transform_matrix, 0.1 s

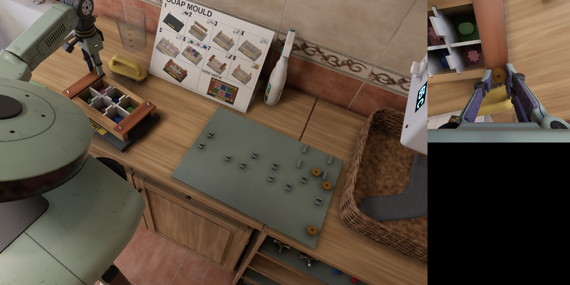R 581 412 100, 0 0 -100, 16 99 0, 25. Base. Camera 71 -371 911, 50 27 -82, 56 -82 7
matrix: -0.987 0.163 0.000 0.581 0.163 0.987 0.001 0.412 0.001 0.001 -1.000 0.100; gripper: 0.025
base: 0.000 0.000 0.000

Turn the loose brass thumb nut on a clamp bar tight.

matrix: -0.807 0.591 0.000 0.581 0.591 0.807 0.001 0.412 0.001 0.001 -1.000 0.100; gripper: 0.000
